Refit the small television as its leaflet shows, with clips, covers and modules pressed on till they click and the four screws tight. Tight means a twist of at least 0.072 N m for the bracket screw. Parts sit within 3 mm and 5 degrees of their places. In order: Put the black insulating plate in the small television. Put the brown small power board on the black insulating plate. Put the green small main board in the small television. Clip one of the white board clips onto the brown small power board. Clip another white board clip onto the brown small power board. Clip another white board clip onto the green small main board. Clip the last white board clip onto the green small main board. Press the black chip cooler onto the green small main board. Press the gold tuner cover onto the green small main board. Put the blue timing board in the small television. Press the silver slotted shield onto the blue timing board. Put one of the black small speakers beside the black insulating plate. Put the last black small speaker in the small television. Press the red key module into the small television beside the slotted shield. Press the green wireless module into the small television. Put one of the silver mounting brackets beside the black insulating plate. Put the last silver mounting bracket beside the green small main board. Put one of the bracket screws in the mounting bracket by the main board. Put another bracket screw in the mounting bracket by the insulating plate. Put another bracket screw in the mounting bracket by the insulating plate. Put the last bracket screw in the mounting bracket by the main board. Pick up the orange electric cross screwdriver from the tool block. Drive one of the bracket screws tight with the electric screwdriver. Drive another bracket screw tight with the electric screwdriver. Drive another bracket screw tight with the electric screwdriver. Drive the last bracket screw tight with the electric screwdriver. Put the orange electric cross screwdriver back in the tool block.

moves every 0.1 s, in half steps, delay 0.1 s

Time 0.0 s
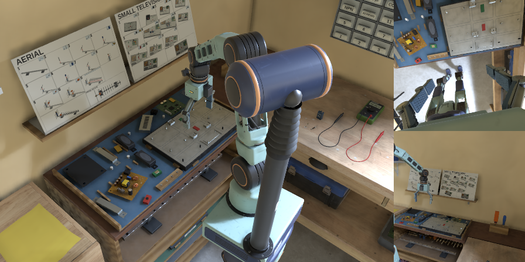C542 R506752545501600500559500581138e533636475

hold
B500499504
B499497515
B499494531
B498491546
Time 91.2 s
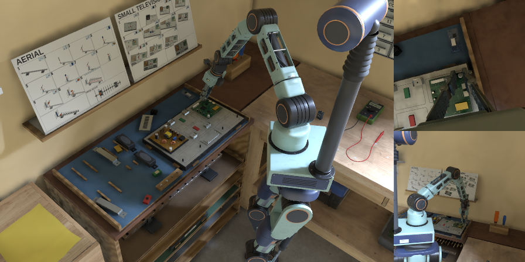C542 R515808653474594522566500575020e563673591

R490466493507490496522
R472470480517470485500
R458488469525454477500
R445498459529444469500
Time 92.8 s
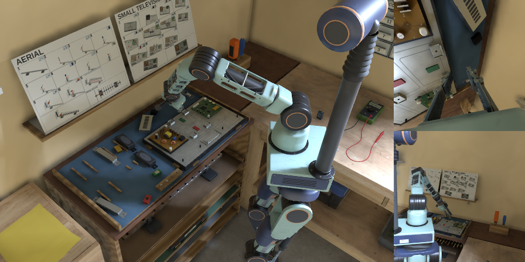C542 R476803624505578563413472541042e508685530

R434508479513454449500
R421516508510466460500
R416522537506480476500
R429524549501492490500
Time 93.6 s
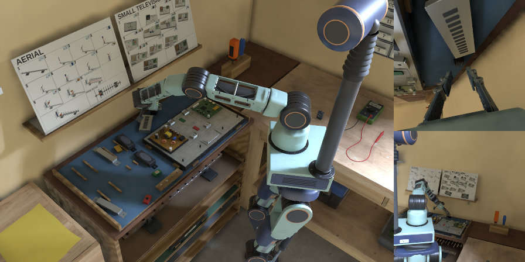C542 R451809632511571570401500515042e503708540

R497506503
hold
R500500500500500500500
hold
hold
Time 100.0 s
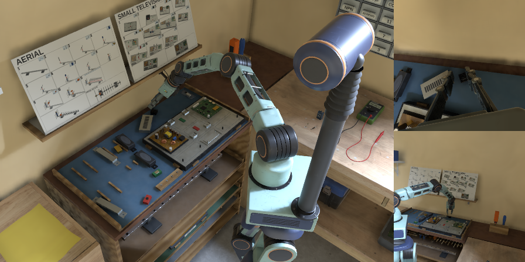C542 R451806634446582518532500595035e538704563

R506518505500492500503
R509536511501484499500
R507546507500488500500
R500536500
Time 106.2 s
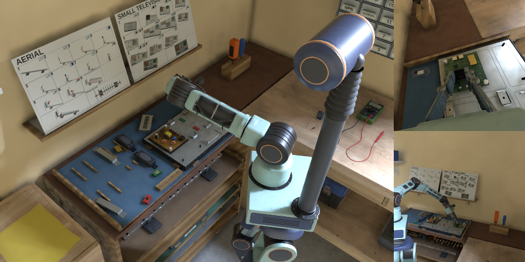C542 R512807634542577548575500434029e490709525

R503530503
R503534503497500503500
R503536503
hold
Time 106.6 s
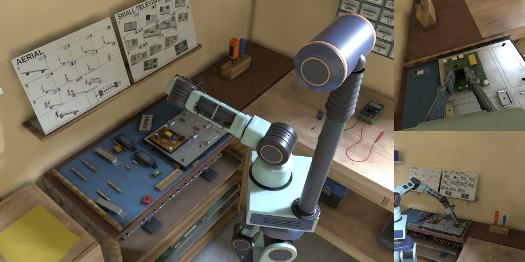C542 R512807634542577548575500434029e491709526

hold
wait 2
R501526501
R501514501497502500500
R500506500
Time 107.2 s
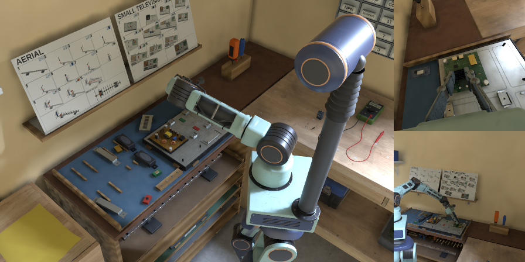C542 R512807634542577548575500434029e491709526

R500500500
R501498499500500500500
R501496499500500500500
hold
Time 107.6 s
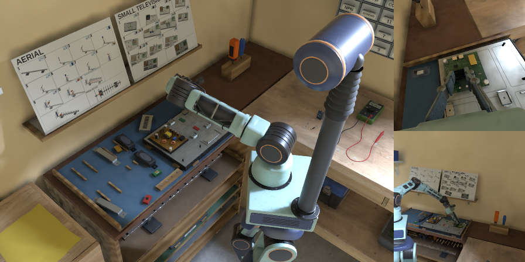C542 R512807634542577547575500434029e491709526

R500496500
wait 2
R500496500500500500510
R500496500500500500508
hold
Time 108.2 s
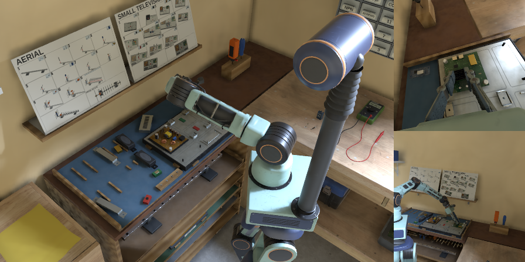C542 R512807634542577548575500434029e491708525

hold
hold
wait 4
R499502499
hold
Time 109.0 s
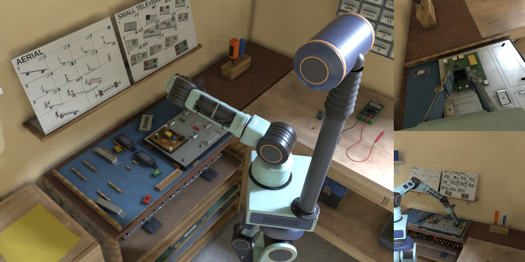C542 R512807634542577548575500434037e491708525

hold
hold
R494482495497498500500
R483466486496494499500
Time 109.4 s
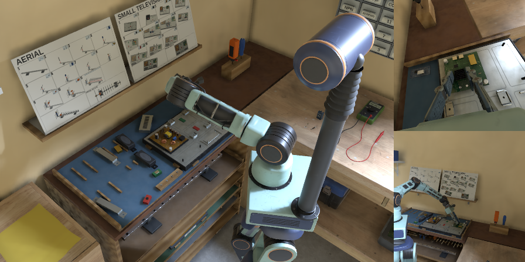C542 R512807634542578547575500434037e491708525

R449472466490482502500
R418492445484472502492
R403500434483466501500
R400502431483462501500
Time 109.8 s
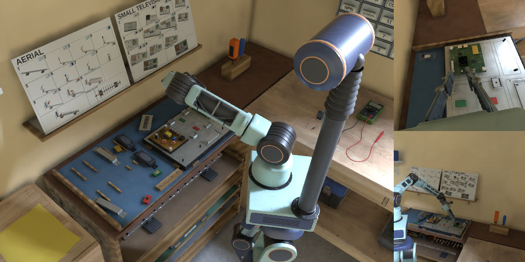C542 R497802624532582546586495450029e489697518

R397500431482460502500
R400500431483462503500
R399500433486462503500
R399500433489460503500
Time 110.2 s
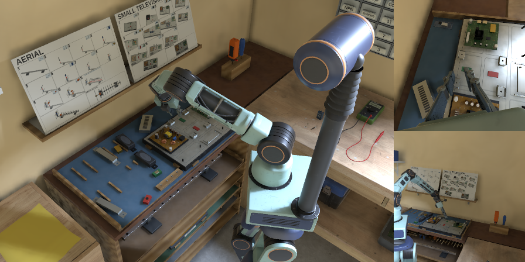C542 R477802611519588544596492474029e489690513

R397500431490460505500
R400500431490460505500
R400498431493460504500
R400500431496460504500
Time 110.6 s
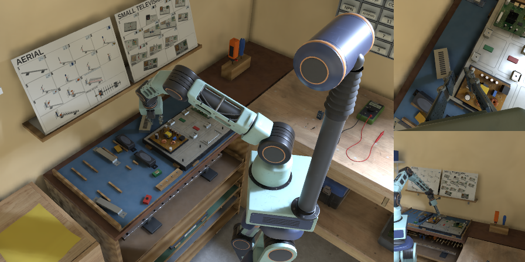C542 R455802596504591541600493505029e490685508

R397500431496458504500
R397500431497458506500
R403498434499460507500
R406500434500460506500
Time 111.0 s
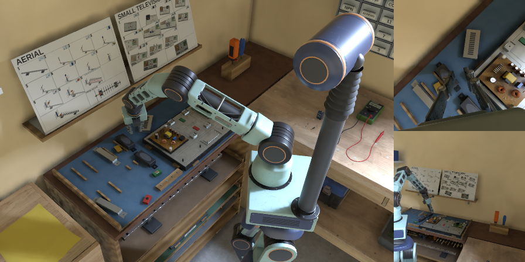C542 R433802581489592538594497535029e489684504

R418500445500466506500
R436504457500476506500
R462508476502484504500
R481512485
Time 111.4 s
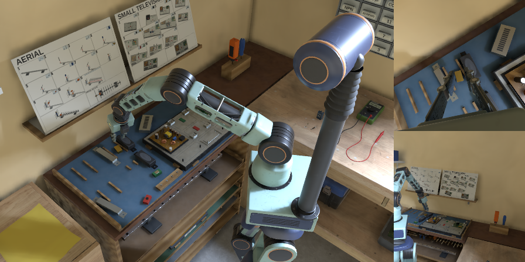C542 R417803570478591535583500555029e488685503

R493510496
R497506500
hold
hold
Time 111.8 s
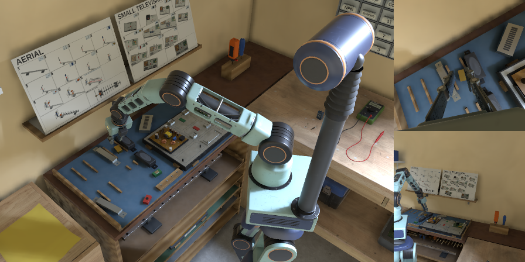C542 R415805569476591535582500557029e487686502

R503500500500498500500
hold
R500500500
hold
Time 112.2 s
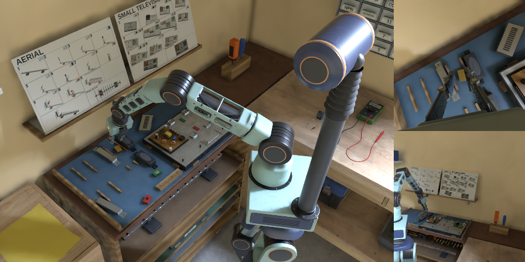C542 R416805569476591535582500557029e487686503

hold
hold
R502518504
R502538507
R500544506
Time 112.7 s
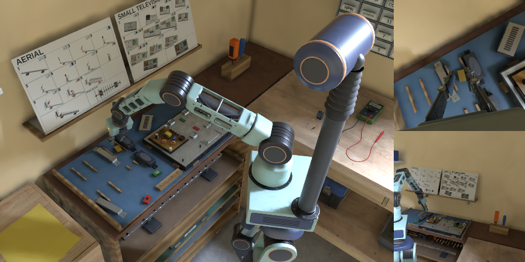C542 R416807569476591535582500557029e487687503

R499536501
R500528500
R500520500
R500510500
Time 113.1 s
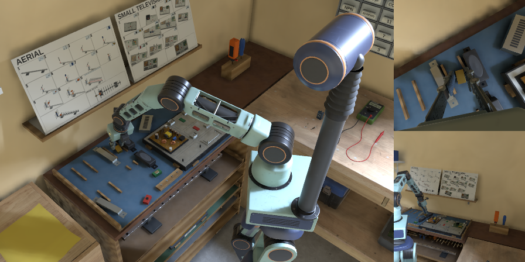C542 R416815570476591535582500557029e485693504

R500502500
R500500500500500500471
hold
hold
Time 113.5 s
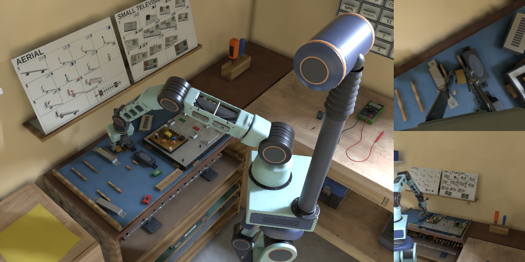C542 R416815570476591535582500557024e485694505

hold
hold
hold
hold
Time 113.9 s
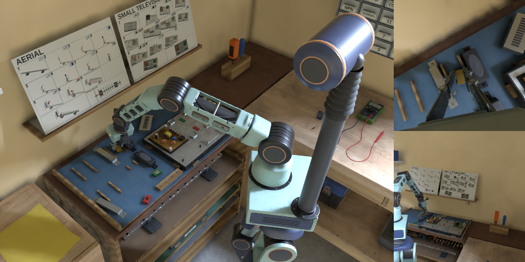C542 R416815570476591535582500557023e485694505

hold
R500482500
R500462500
R503446500
R509444503500502500500
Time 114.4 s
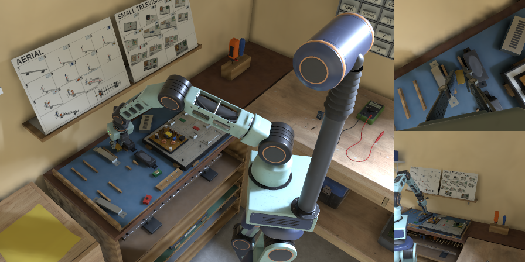C542 R415811570476591535582500557023e486691504

R530448517499510499500
R555458535496520499500
R581476548493526499500
R595492556491532497500
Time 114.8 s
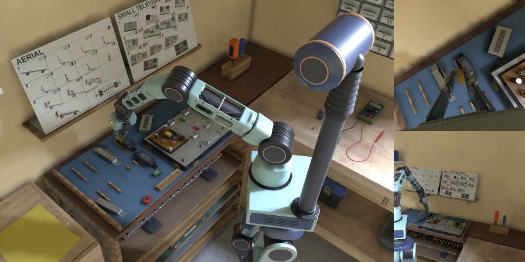C542 R422801573479591535586500551023e490682504

R602500560491534497500
R604502562494536497500
R604502562497536497500
R601500559497534497500
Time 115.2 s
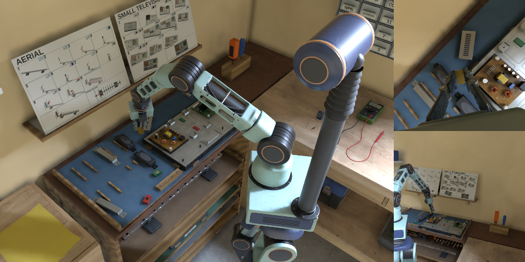C542 R444800586488593534596502528023e495677510

R601500559497534497500
R604500562497536497500
R604502562499536499500
R605502560500534497500
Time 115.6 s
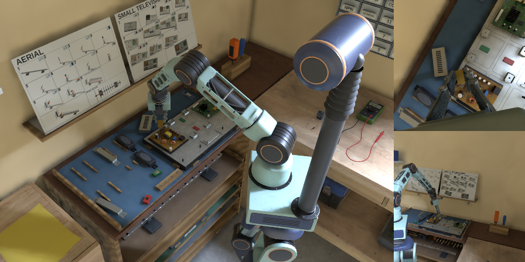C542 R466799599499594534600501502023e499676517

R604500559501534496500
R601500559501534496500
R602500560503536497500
R602500560504536498500
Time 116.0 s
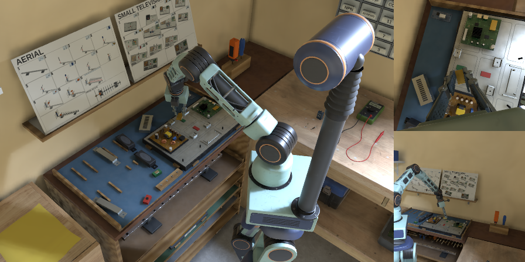C542 R488800612509594533597499476023e502677524

R602500560506534497500
R601500559506532497500
R601500559507534498500
R594500555507532498500
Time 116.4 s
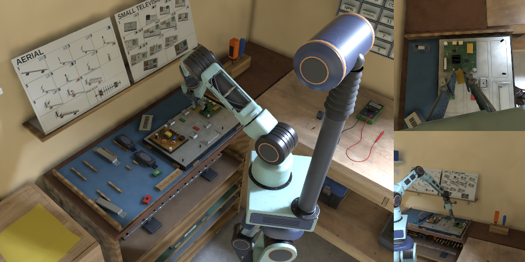C542 R511800625520593532588498452023e506682532

R578504546506526497500
R559510533506518497500
R532516519504510498500
R510516507
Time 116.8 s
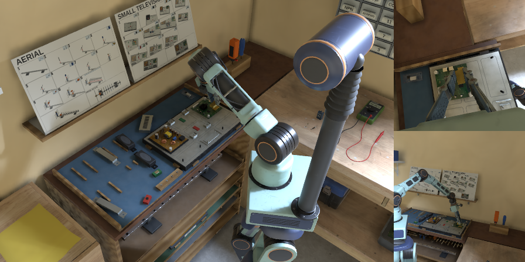C542 R528801635527591531576499435023e509688539

R501514501
R500508500
hold
hold
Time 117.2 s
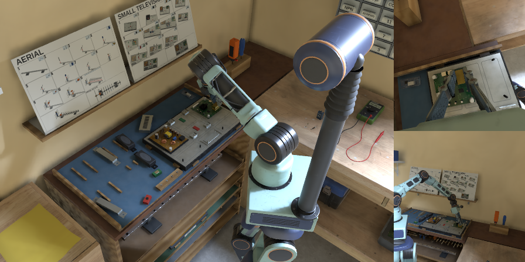C542 R530803636528591532575500434023e509690541

R499500499
hold
hold
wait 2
R500504500500502500500
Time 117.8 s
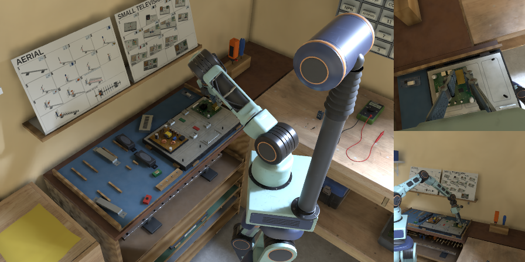C542 R530804635528591532575500434023e509690541

R500506500
R500510500500502500500
R500512500
R500512500
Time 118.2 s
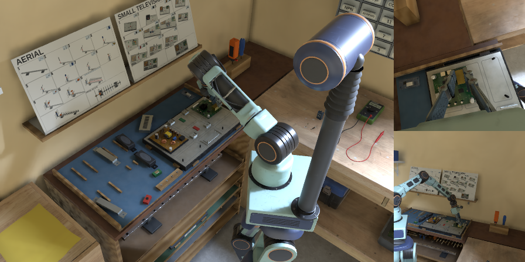C542 R530805635528591531574500433023e509692541

R500510500
R500506500
hold
hold
R501514501
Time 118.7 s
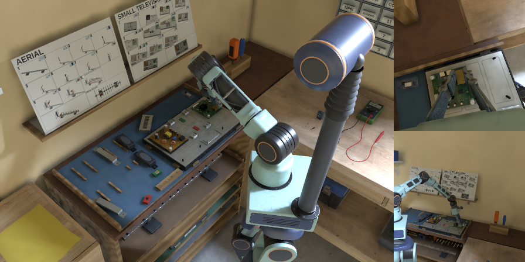C542 R530806635528591531574500433023e509692541

R501524501
R501532501
R501536501
R503538500
